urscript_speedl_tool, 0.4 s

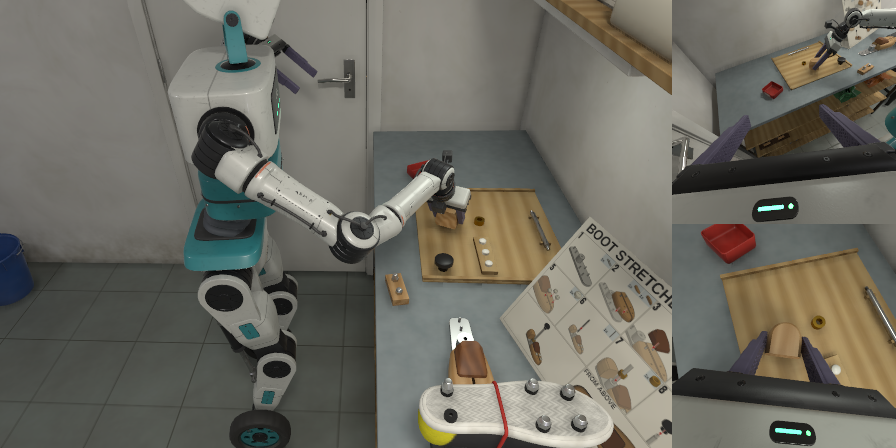R 290 790 1069, 28 83 48, 87 -1 -50, 62. L -119 522 1440, 75 59 -28, -36 2 -93, 128. Base. Camera 843, -2 60 80, 100 4 0

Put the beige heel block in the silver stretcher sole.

speedl(in_tool([-0.105, 0.127, -0.140, 0.15, 0.00, -0.20]), a=5) # right
rq_move(152) # right
speedl(in_tool([0.000, 0.000, 0.000, 0.00, 0.00, 0.00]), a=5) # left
rq_move(0) # left
set_base([0.000, 0.000, 0.000])
